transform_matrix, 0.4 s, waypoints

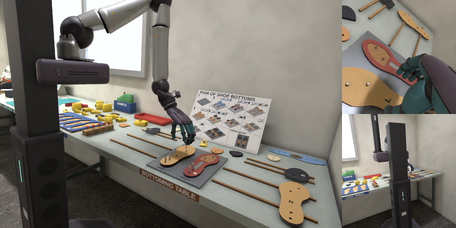R 319 -346 97, 3 1 -100, 8 -100 0, 65, tips 15 7 125, 21 87 125, 4 87 126, -12 87 122, -28 89 109. Base. Camera -324 -771 378, 77 59 -23, 62 -78 7
matrix: 0.997 0.080 0.026 0.319 0.079 -0.997 0.005 -0.346 0.026 -0.003 -1.000 0.097; gripper: 0.065; thumb: 0.015 0.007 0.125; index: 0.021 0.087 0.125; middle: 0.004 0.087 0.126; ring: -0.012 0.087 0.122; little: -0.028 0.089 0.109
base: 0.000 0.000 0.000

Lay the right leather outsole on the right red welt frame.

matrix: 0.997 0.079 0.025 0.318 0.079 -0.997 0.006 -0.348 0.025 -0.004 -1.000 0.098; gripper: 0.064; index: 0.021 0.086 0.125; middle: 0.005 0.087 0.126; ring: -0.012 0.086 0.122; little: -0.028 0.089 0.110
